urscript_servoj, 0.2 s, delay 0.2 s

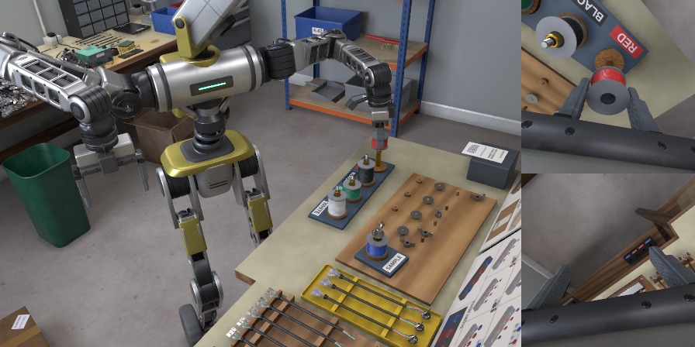R joints -13 127 21 118 -56 78 -145, 352 -305 291, 0 0 -100, 0 100 0, 110. L joints 105 123 -109 130 -105 88 -115, 208 478 120, 5 8 -100, -84 54 0, 51. Torso joints 419. Base. Camera 1229 -304 868, -77 29 -56, 39 92 -7
servoj([-0.2303, 2.2193, 0.3718, 2.0514, -0.9693, 1.3584, -2.5278]) # right
rq_move(0) # right
servoj([1.8302, 2.1508, -1.8971, 2.2625, -1.8294, 1.5397, -2.0042]) # left
rq_move(136) # left
set_torso([0.419])
set_base([0.000, 0.000, 0.0000])

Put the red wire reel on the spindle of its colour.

servoj([1.8120, 2.1471, -1.9449, 2.2526, -1.8620, 1.4835, -1.9988]) # left
rq_move(160) # left
set_base([0.000, 0.000, -0.0001])
